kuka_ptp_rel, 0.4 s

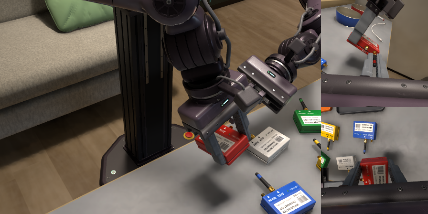R joints 101 60 -102 108 -64 6 134, 515 -205 131, 22 29 -93, 12 -95 -27, 54. L joints 37 28 -57 102 -36 2 61, 453 -148 127, 12 -95 -27, -94 -20 29, 7. Torso joints 687. Camera 809 -541 570, -64 42 -64, 55 84 0

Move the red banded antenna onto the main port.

R: GRIP(44.7)
L: PTP_REL {A1 6.62, A2 3.10, A3 -8.99, A4 0.69, A5 7.24, A6 2.27, A7 -43.45}
L: GRIP(0.0)
